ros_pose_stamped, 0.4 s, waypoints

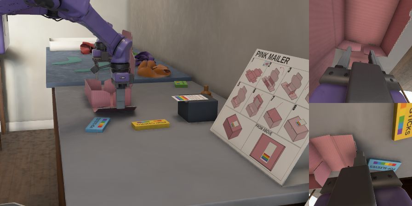R 508 -295 48, 0 -1 -100, -3 -100 1, 0. L 517 97 82, 2 0 -100, -100 3 -2, 54. Base. Camera 228 -1653 401, 28 93 -24, 96 -28 1
right_pose: {position: {x: 0.5084, y: -0.2948, z: 0.0476}, orientation: {x: 1.000, y: -0.015, z: 0.000, w: 0.004}}
right_gripper: {position: 0.0000}
left_pose: {position: {x: 0.5172, y: 0.0968, z: 0.0823}, orientation: {x: -0.698, y: 0.716, z: -0.005, w: 0.007}}
left_gripper: {position: 0.0541}
base: {forward: 0.0000, left: 0.0000, turn_left: 0.000}

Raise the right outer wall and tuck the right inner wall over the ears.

right_pose: {position: {x: 0.5113, y: -0.2695, z: 0.0717}, orientation: {x: 1.000, y: -0.015, z: -0.001, w: 0.000}}
left_pose: {position: {x: 0.5191, y: 0.0988, z: 0.0711}, orientation: {x: -0.697, y: 0.717, z: 0.000, w: 0.000}}
left_gripper: {position: 0.0552}
